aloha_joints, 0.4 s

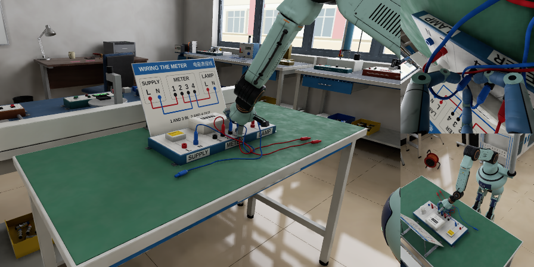R joints 3 43 101 -102 32 24, 603 -161 65, 47 -54 -69, 47 82 -32, 28, tips 0 -22 132, 18 11 133, -20 11 132. Torso joints 272. Base. Camera 27 742 423, 61 -71 -35, -76 -65 2
[0.047, 0.742, 1.764, -1.780, 0.558, 0.414, 0.20, 0.000, -0.022, 0.132, 0.018, 0.011, 0.133, -0.020, 0.011, 0.132, 0.272, 0.000, 0.000, 0.000]

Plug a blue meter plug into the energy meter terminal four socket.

[0.082, 0.728, 1.694, -1.426, 0.450, -0.046, 0.20, 0.000, -0.022, 0.132, 0.018, 0.011, 0.133, -0.019, 0.012, 0.133, 0.272, 0.000, 0.000, 0.000]
